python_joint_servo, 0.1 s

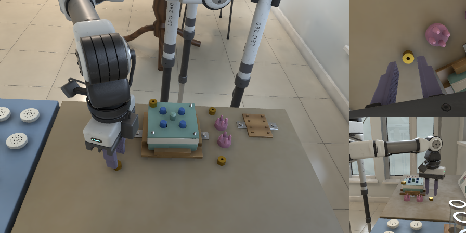R joints 51 95 -87 94 -84 92 -52, 777 -37 43, -1 1 -100, -100 -9 1, 28. Torso joints 515. Base. Camera 1074 155 489, -70 -19 -69, -33 94 8
arm.servo_j([0.896, 1.658, -1.523, 1.641, -1.469, 1.611, -0.909])
arm.gripper.move(0.028)
torso.move(0.515)
base.move(0.000, 0.000, 0.000)

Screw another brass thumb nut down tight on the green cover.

arm.servo_j([0.898, 1.658, -1.523, 1.644, -1.469, 1.610, -0.909])
